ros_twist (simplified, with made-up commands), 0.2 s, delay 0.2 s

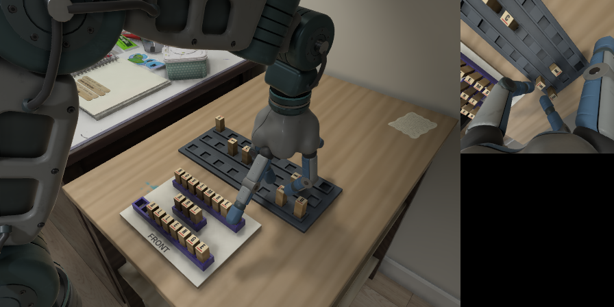R 592 -172 77, 0 0 -100, 0 -100 0, 21, tips 0 -20 157, 124 0 139, 0 20 158, -124 0 138. Base. Camera 236 -398 499, 54 53 -65, 68 -73 -3

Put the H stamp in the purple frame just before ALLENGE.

twist: {linear: {x: 0.033, y: -0.002, z: -0.047}, angular: {x: 0.00, y: 0.00, z: 0.00}}
gripper: {position: 0.021}
thumb: {thumb_x: 0.000, thumb_y: 0.000, thumb_z: 0.000}
index: {index_x: 0.000, index_y: 0.000, index_z: 0.000}
middle: {middle_x: 0.000, middle_y: 0.000, middle_z: 0.000}
ring: {ring_x: 0.000, ring_y: 0.000, ring_z: 0.000}
cmd_vel: {linear: {x: 0.000, y: 0.000}, angular: {z: 0.00}}
